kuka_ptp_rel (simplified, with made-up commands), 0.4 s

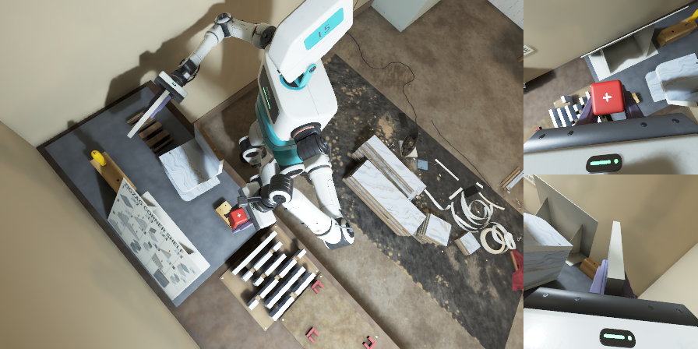R joints 38 54 -53 113 -154 10 10, 584 -98 233, 74 67 -8, 64 -64 43, 17. L joints 134 85 -91 118 -84 107 -138, 387 423 372, 43 7 -90, 17 -99 0, 42. Torso joints 389. Base. Camera 509 563 1317, -25 -27 -93, -95 27 18

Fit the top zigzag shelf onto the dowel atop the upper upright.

R: PTP_REL {A1 13.77, A2 -1.02, A3 -15.23, A4 -1.15, A5 1.87, A6 -13.71, A7 -17.92}
R: GRIP(0.3)
L: GRIP(31.8)
